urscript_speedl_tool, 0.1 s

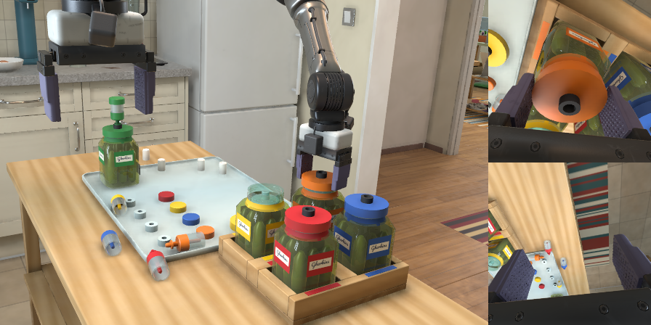R -161 139 607, 0 100 0, -87 0 -49, 94. L 170 363 1009, 0 100 -1, 70 0 -71, 77. Base. Camera 1330, 1 32 95, 100 -4 0

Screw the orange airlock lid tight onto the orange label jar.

speedl(in_tool([0.000, 0.000, 0.000, 0.00, 0.00, 0.00]), a=5) # right
rq_move(0) # right
speedl(in_tool([0.002, 0.003, 0.003, 0.02, 0.00, 2.19]), a=5) # left
rq_move(62) # left
set_base([0.000, 0.000, 0.00])
